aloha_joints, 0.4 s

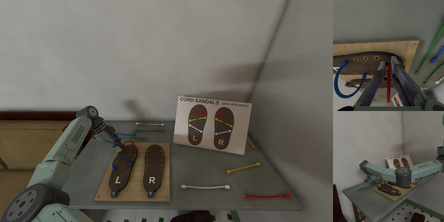R joints -75 82 78 70 75 100 -88, 703 303 58, 1 -45 -89, 100 1 0, 12. Torso joints 619. Base. Camera 245 6 609, 84 6 -54, 7 -100 0
[-1.309, 1.425, 1.358, 1.218, 1.310, 1.750, -1.531, 0.10, 0.619, 0.000, 0.000, 0.000]

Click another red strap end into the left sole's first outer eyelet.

[-1.307, 1.423, 1.363, 1.197, 1.314, 1.751, -1.512, 0.00, 0.618, 0.000, 0.000, 0.000]
